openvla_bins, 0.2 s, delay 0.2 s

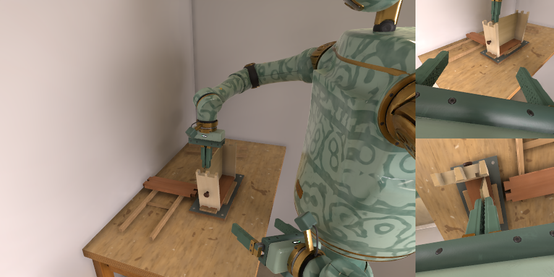R -4 85 910, -2 94 34, -94 -13 32, 3. L 114 197 604, -45 -19 87, 88 6 47, 110. Base. Camera 1477, -2 -91 -42

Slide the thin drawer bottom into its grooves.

128 128 128 127 128 128 100 128 128 128 128 128 128 255 128 128 128
